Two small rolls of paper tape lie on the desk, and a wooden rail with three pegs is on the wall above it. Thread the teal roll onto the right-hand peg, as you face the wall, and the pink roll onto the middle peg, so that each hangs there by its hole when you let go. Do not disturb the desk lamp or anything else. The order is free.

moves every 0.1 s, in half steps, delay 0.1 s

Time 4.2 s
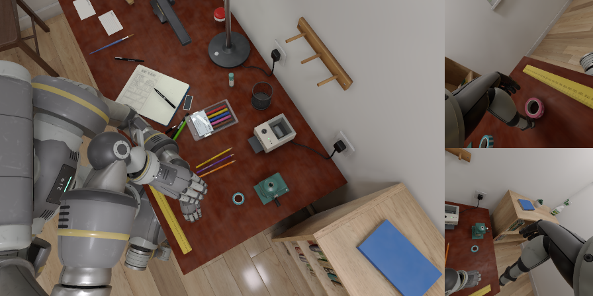C572 R468671281500600500596500472081t513490603i518589604m503590605r489590602l476588586e434629209 L456782279500600500478500598062t513498605i518424605m503423605r490423602l477422591e399751356

L502542498t500498500i500501500
L500538498t500494500i500504500m500503500
L500532500t500500499i500502500m500502500r500502500l500502500
L500524500t500498500i500503500m500504500r500505500l500504501
L500516500t500497500i500503500m500502500
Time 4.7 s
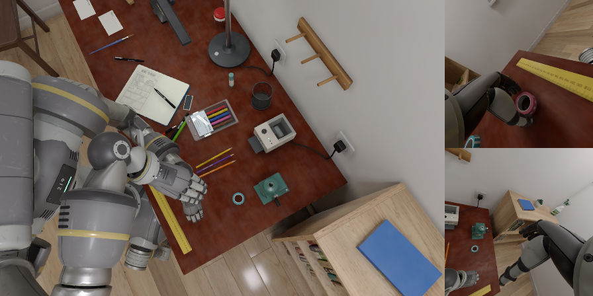C572 R468671281500600500596500472081t513490603i518589604m503590605r489590602l476588586e434629209 L456792279499600500478500598052t513492604i518428605m504426605r490426602l477425591e398751356

Lt500491500i500506500m500503500l500502500
Lt499500500i500501500
Lt499500500i500501500r500502500
L500500500t500501500m500504500r500505500l500504500
Lt500501500m500505500r500505500l500505500
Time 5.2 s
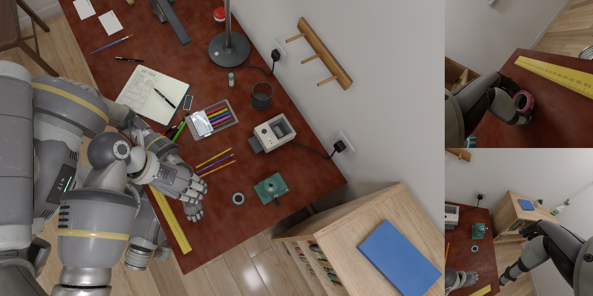C572 R468671281500600500596500472081t513490603i518589604m503590605r489590602l476588586e434629209 L456793279499600500478500598046t512489604i518432605m504429605r490430602l477428592e398751356

Lm500505500r500505500l500505500
Lm500505500r500505500l500505500
Lm500505500r500505500l500505500
Lm500505500r500505500l500505500
Lt500499500m500501500r500502500
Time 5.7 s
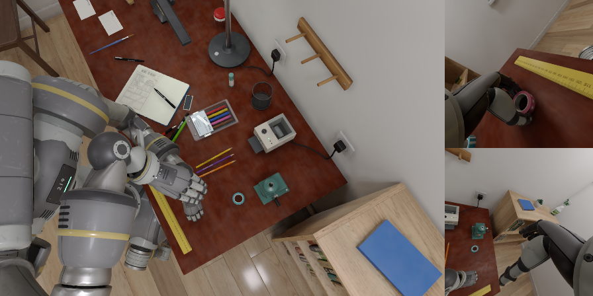C572 R468671281500600500596500472081t513490603i518589604m503590605r489590602l476588586e434629209 L456793279499600500478500598044t512491604i518432605m504437606r490439602l477437592e398751356

Lt501491499i500504500m500501499l500501500
Lt501484498i500507500m500502499
Lt501481497i500509499m500505499
Li500508499m500507498
Lt501483497i500511498m500510498r500502500l500502500
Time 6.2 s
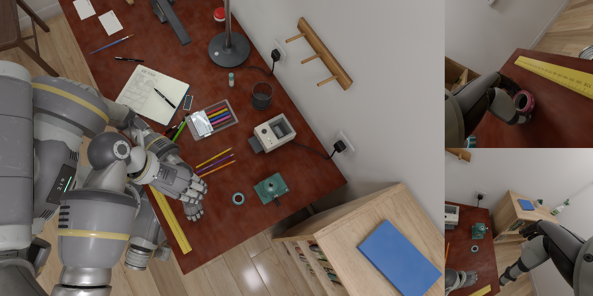C572 R468671281500600500596500472081t513490603i518589604m503590605r489590602l476588586e434629209 L456793279499600500478500598038t513485604i518434605m503436606r490440602l477438592e398751356

Lt500490499i500508499m500509498
Lr500502500
L500498500t500488498m500507498
L500488500499498494500i500505500
L502476502501494486500
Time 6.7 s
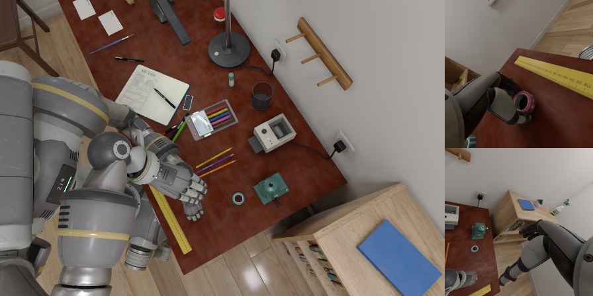C572 R468671281500600500596500472081t513490603i518589604m503590605r489590602l476588586e434629209 L456792279500600500478500597038t512487605i518436605m503438605r490442602l477440592e397751356

L505460507503490476500e467500501
L510448512502488470500e461498502
L518442520503486466500
L527438526503486466500i499506499m501506499
L534438534503486466500
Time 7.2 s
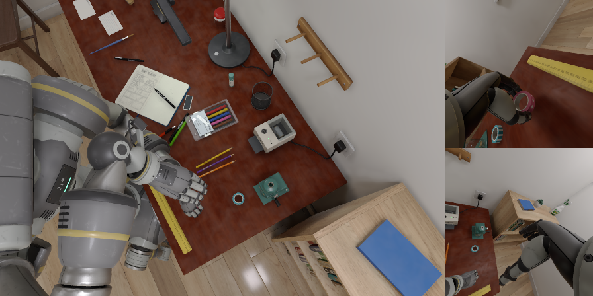C572 R468671281500600500596500472081t513490603i518589604m503590605r489590602l476588586e434629209 L461777283529596504467506594038t513487604i518435606m503437605r490442602l477440592e388750358

L542438542503486466500
L549438549503486466500
L554438554503486466500
L557440559503488468500e500492520
L558440562502488470500
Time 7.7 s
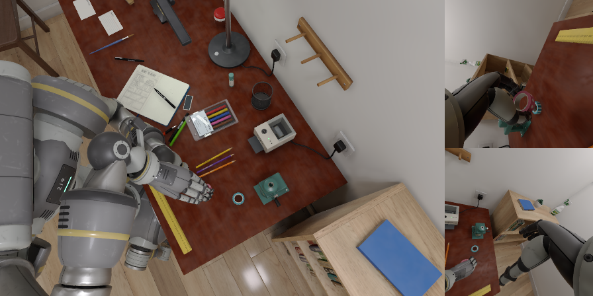C572 R468671281500600500596500472081t513490603i518589604m503590605r489590602l476588586e434629209 L474761296554583511459515590038t512486604i517435606m504437606r490442602l477440592e387748363

L558442563502488472500
L558444563504488472500
L558442563503488474500
L558442565501490474500
L555444567501490474500
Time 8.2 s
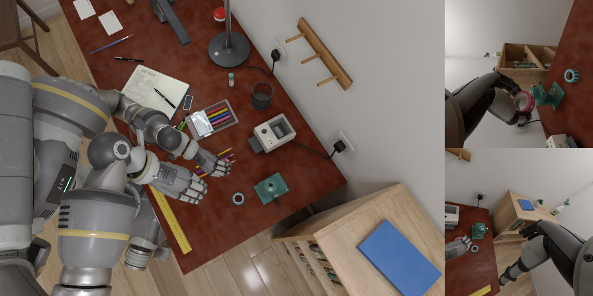C572 R468671281500600500596500472081t513490603i518589604m503590605r489590602l476588586e434629209 L491744314573566520454525586038t512486604i517435606m504437606r490442602l477440592e392745371

L555444567503490476500
L555444567503490478500
L555444569503490478500
L553442570503490476500
L551442570503490476500
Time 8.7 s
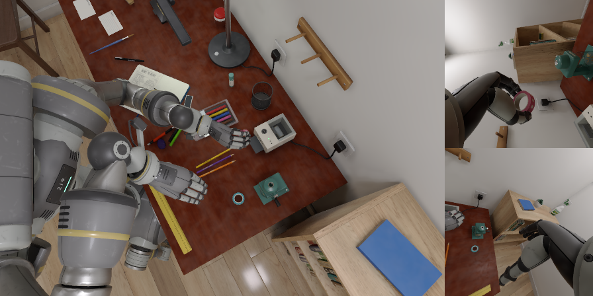C572 R468671281500600500596500472081t513490603i518589604m503590605r489590602l476588586e434629209 L507728333583548528453533582038t512486604i517435606m504437606r490442602l477440592e399740379

L549440568503490478500
L549440570503490478500
L549440570503488478500
L545440569503488476500
L542442564505490477500
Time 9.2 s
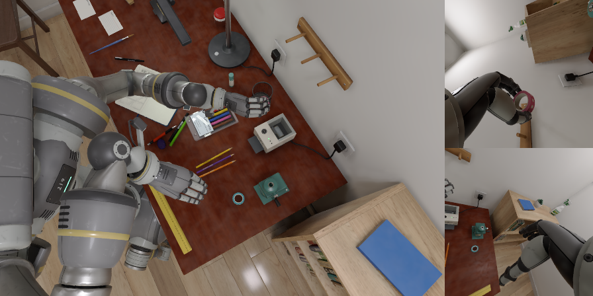C572 R468671281500600500596500472081t513490603i518589604m503590605r489590602l476588586e434629209 L521710353588528538453542578038t512486604i517435606m504437606r490442602l477440592e406736383

L537446557505490478500
L528458541502490480500
L519472527501492484500t499488498i500506499m500507498
L511484515502494490500
L507492508501496494500
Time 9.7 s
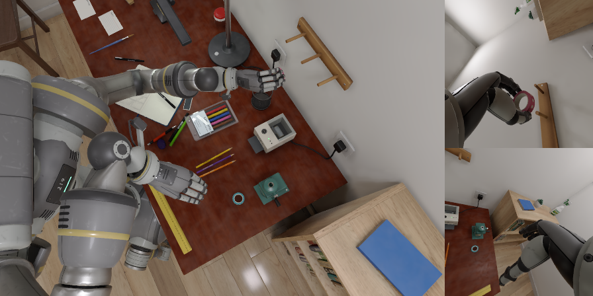C572 R468671281500600500596500472081t513490603i518589604m503590605r489590602l476588586e434629209 L529698365588510546455548575038t512487604i517436605m503437606r490442602l477440592e412736381

L503498503
hold
hold
hold
L524504511
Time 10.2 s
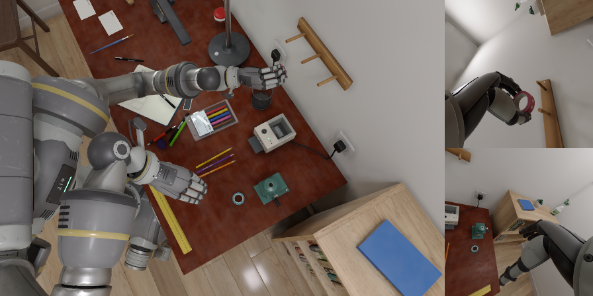C572 R468671281500600500596500472081t513490603i518589604m503590605r489590602l476588586e434629209 L530698366588509547455548575038t511487604i517436605m503437606r490442602l477440592e413737381

L548508525
L557508530
L555506530
L549504527
L544504526
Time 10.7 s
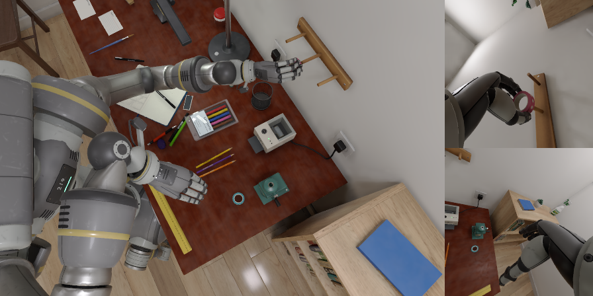C572 R468671281500600500596500472081t513490603i518589604m503590605r489590602l476588586e434629209 L544699373588509547455548575038t511487604i517436605m503437606r490442602l477440592e423731383

L540506523
L539506520
L531508517t501487498
L524510513
L516510510
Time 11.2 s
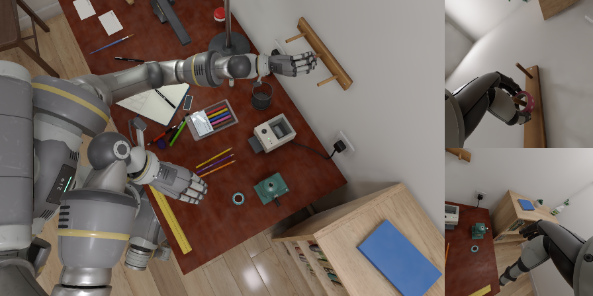C572 R468671281500600500596500472081t513490603i518589604m503590605r489590602l476588586e434629209 L554701378588509547455548575038t512487604i517436605m503437606r490442602l477440592e429727384

L509510506
L503506503
hold
hold
Lt501494499i500503499m500503499
Lt500499500i500501500m500501500
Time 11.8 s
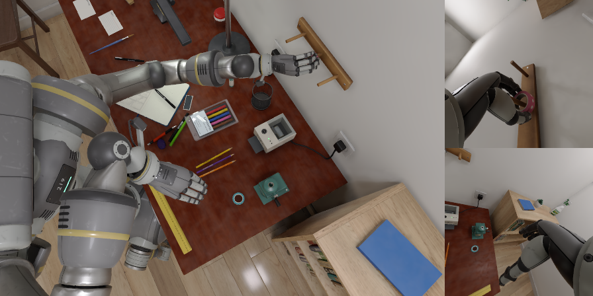C572 R468671281500600500596500472081t513490603i518589604m503590605r489590602l476588586e434629209 L555703379588509547455548575038t512487604i517436605m503437606r490442602l477440592e430727384

Lt500501500i500499500m500499500r500499500l500499500
hold
Lt500501500i500499500m500499500r500498500l500498500
Li500499500m500499500r500498500l500498500
Lt500504500i500495500m500495500r500494500l500494500
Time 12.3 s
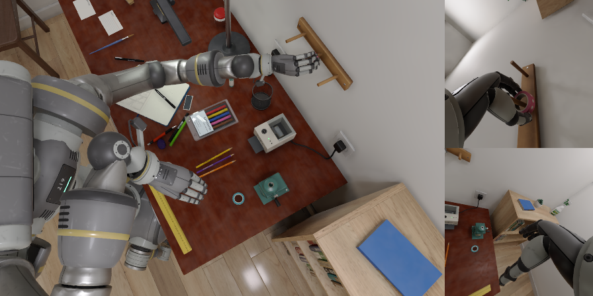C572 R468671281500600500596500472081t513490603i518589604m503590605r489590602l476588586e434629209 L555703379588509547455548575043t512490604i518434605m503435606r490440602l477438592e430727384

Lt500505500i500494500m500493500r500490500l500492500
Lt500503500i500496500r500490500l500492500
Lt501501500r500493500
Ll500497500
Ll500497500
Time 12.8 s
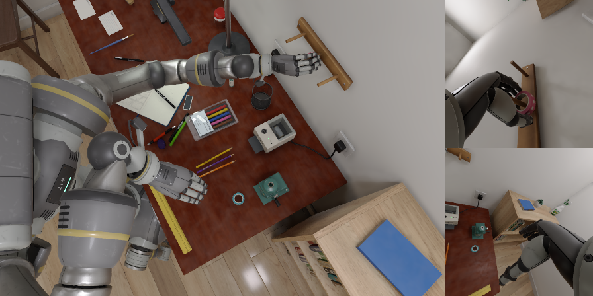C572 R468671281500600500596500472081t513490603i518589604m503590605r489590602l476588586e434629209 L555703379588509547455548575052t512493604i518429605m503429606r490429602l477429592e430727384

L493498496t500503500i500497500m500497500r500496500l500495500
L480496488t500506500i500494500m500494500r500493500l500494499
L460496477r500494500
L442496467
L438494466
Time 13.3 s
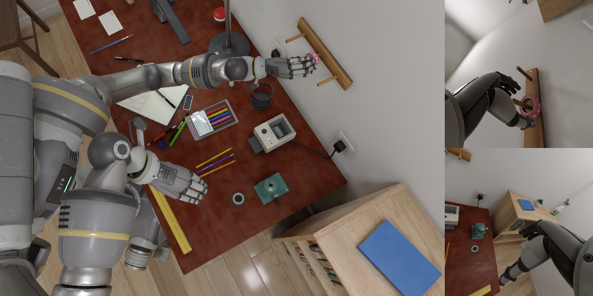C572 R468671281500600500596500472081t513490603i518589604m503590605r489590602l476588586e434629209 L546702374588509547455548575063t512498604i518423605m503423606r490422602l477422591e424731383

L449494473
L467496483
L488498491
L498500498
hold
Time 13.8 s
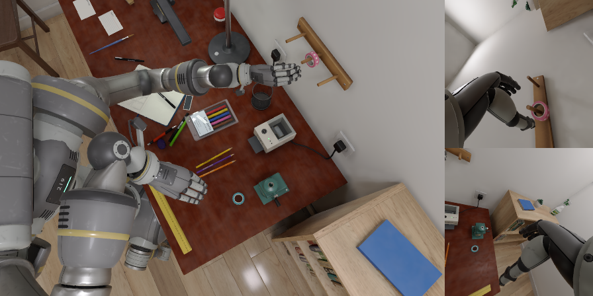C572 R468671281500600500596500472081t513490603i518589604m503590605r489590602l476588586e434629209 L538701370588509547455548575063t512499604i518423605m503423606r490422602l477422591e418735382

hold
L494512478498502508500e500508492
L488526452496504520500
L480538432494504527500
L474546421493506533500
L470550418493508535500
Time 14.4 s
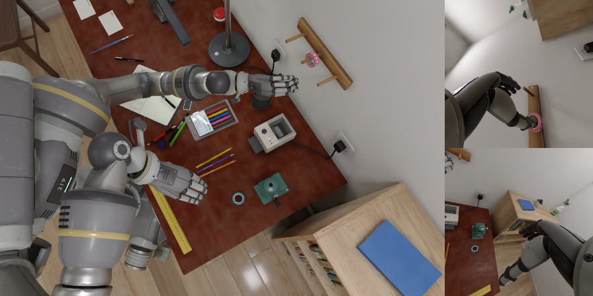C572 R468671281500600500596500472081t513490603i518589604m503590605r489590602l476588586e434629209 L534710356586528543449542575063t513499604i518423605m503423606r490422602l477422591e418737379

L468552418493510535500
L468552418491512535500
L466552419491512533500
L466552421493512533500
L465554423493514535500
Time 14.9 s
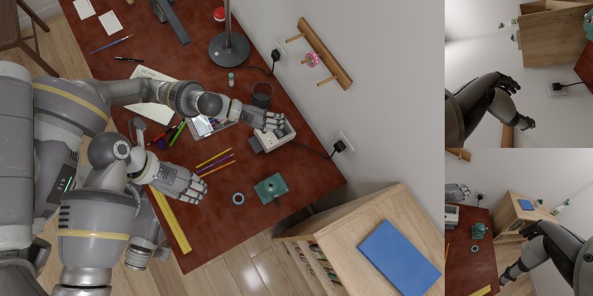C572 R468671281500600500596500472081t513490603i518589604m503590605r489590602l476588586e434629209 L525724335577555533445531577063t513499604i518423605m503423606r490422602l477422591e420739375

L465554425493514533500e511510476
L463556425493512533500
L463558425491512535500
L466558429491514533500
L467560434493514533500
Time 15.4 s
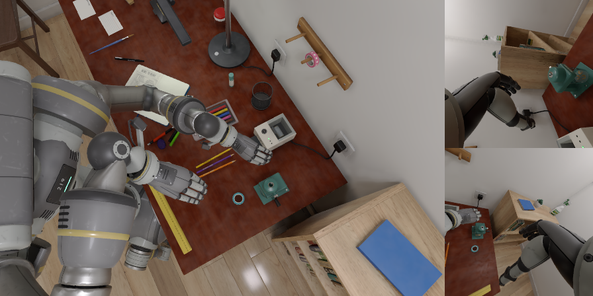C572 R468671281500600500596500472081t513490603i518589604m503590605r489590602l476588586e434629209 L514742312556581518447518583063t513499604i518423605m503423606r490422602l477422591e423742368

L467562436493512535500
L468562438491512535500
L471566443491512533500
L476570450493512533500e505512466
L478572459493510535500
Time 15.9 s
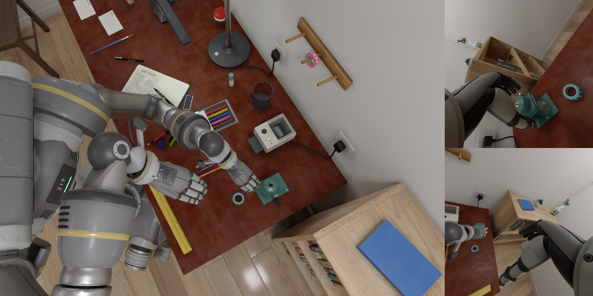C572 R468671281500600500596500472081t513490603i518589604m503590605r489590602l476588586e434629209 L505758296531595508452509588063t513499604i518423605m503423606r490422602l477422591e425745359

L484568468493508531500
L489564477494508527500
L495556487495506523500
L499544494496504518500
L500528498498502512500
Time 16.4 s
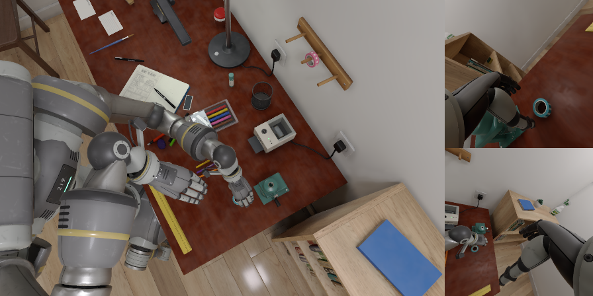C572 R468671281500600500596500472081t513490603i518589604m503590605r489590602l476588586e434629209 L501776289505600501458501591063t513499604i518423605m503423606r490422602l477422591e428745354

L500514500499500506500
L500506500500500502500
L500502500
hold
hold
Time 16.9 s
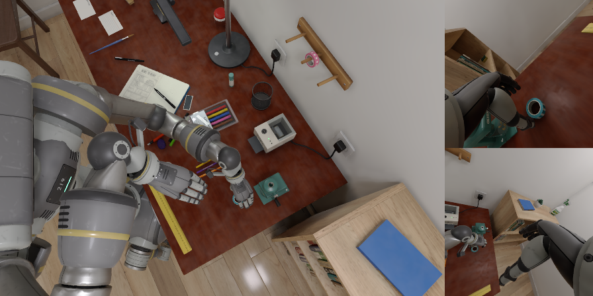C572 R468671281500600500596500472081t513490603i518589604m503590605r489590602l476588586e434629209 L500779289500600500458500591063t513499604i518423605m503423606r490422602l477422591e428745353

L500512500t500497500i500502500m500503500r500503500l500501501
L500528500t500494500i500503500m500501499
L500538500t500499500i500501500r500501500
L500542500t500498500i500501500m500501500r500501500
L500540500t500501500
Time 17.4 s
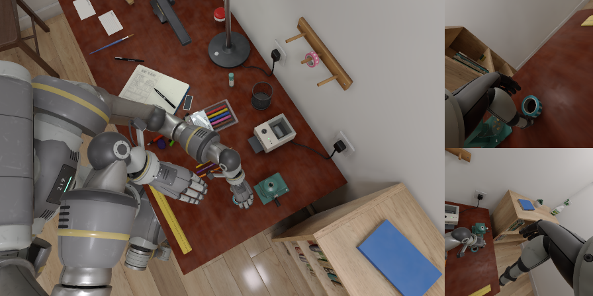C572 R468671281500600500596500472081t513490603i518589604m503590605r489590602l476588586e434629209 L501787289500600500458500591059t513496605i518425605m503424605r490424602l477423591e427746352

L500532500t500499500i500502500m500502500r500501500l499504501
L500522500t500496500i500505500m500505500r500505500
L500516500i500502500m500501500r500504500
Lt500490500i500504500m500502500l500501500
Lt500499500i500501500m500502500
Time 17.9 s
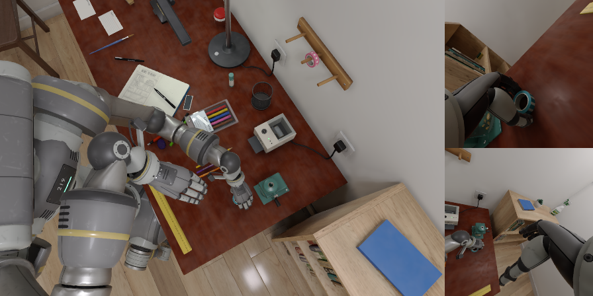C572 R468671281500600500596500472081t513490603i518589604m503590605r489590602l476588586e434629209 L500793289500600500458500591050t513491605i518429605m503427605r490429602l477427592e427747351

Lt500496500i500503500r500504500l500503500
Lt500501500i500501500m500501500r500501500l500501500
Lt500496500i500504500m500504500r500504500l500504500
Lt500496500i500505500m500505500r500505500l500504500
Li500505500m500505500l500504500
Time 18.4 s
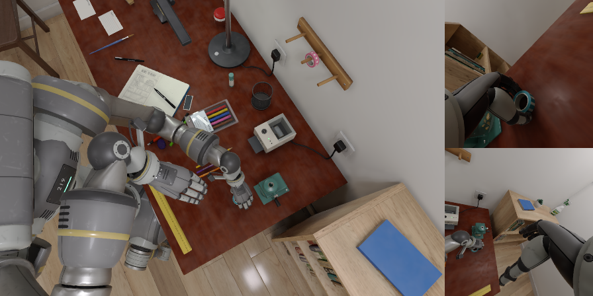C572 R468671281500600500596500472081t513490603i518589604m503590605r489590602l476588586e434629209 L501793289500600500458500591042t513487605i518433605m503432605r490433602l477432592e427747351

Lt500501500i500499500m500505500r500505500l500504500
Li500499500m500505500r500505500l500504500
Lt500499500i500501500m500501500l500504500
Lt500490499i500505500
Lt501483497i500509499m500502499
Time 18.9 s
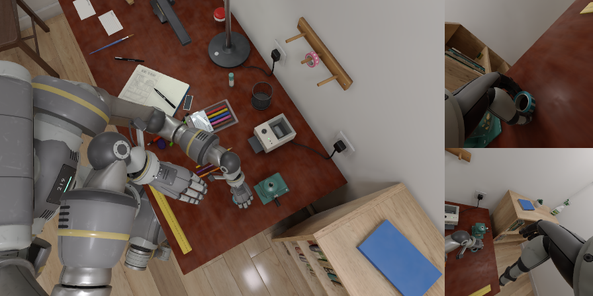C572 R468671281500600500596500472081t513490603i518589604m503590605r489590602l476588586e434629209 L501793289500600500458500591041t513488605i518434605m503435606r490440602l477437592e427747351

Lt501480496i500510499m500504499
Lt501483496i500510498m500506498
Lt501483496i499512498m500508498r500502500l500502500
hold
Lr500501500
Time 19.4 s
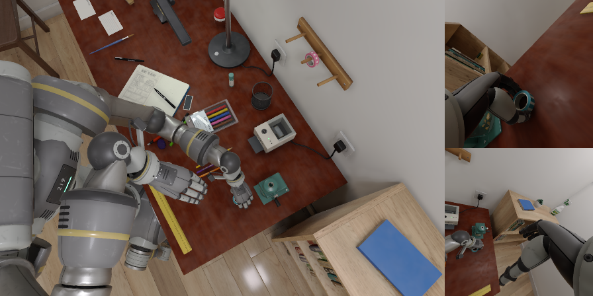C572 R468671281500600500596500472081t513490603i518589604m503590605r489590602l476588586e434629209 L501793289500600500458500591037t512484604i517434605m503435605r490441602l477439592e427747351

L500498500m501507499
L498482500501500494500
L500462502503500486500
L501440506505498477500e481502514
L502422509506498471500e478502518
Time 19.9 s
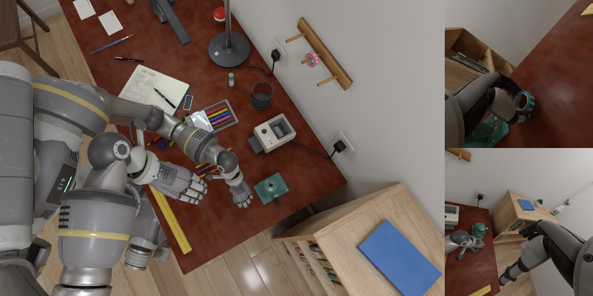C572 R468671281500600500596500472081t513490603i518589604m503590605r489590602l476588586e434629209 L501784290511599502458502591037t512484604i517434605m503435606r490441602l477439592e424747354

L505412515507496467500
L508410522507496467500
L514410530507496467500
L519410535507494467500
L522414539507494467500
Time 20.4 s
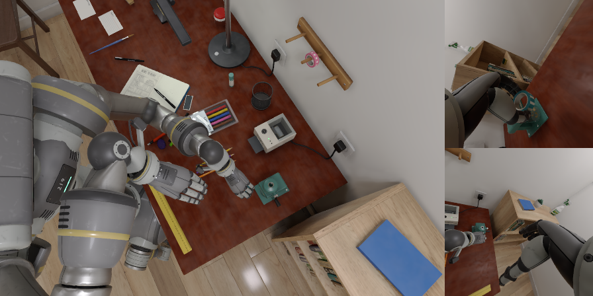C572 R468671281500600500596500472081t513490603i518589604m503590605r489590602l476588586e434629209 L505759297542590510456511589037t512484604i517434605m503435606r490441602l477439592e422745361

L525416544507494467500e501490525
L528420549507494469500e503488523
L532422552508494471500
L533426554508492471500
L535428557506492471500
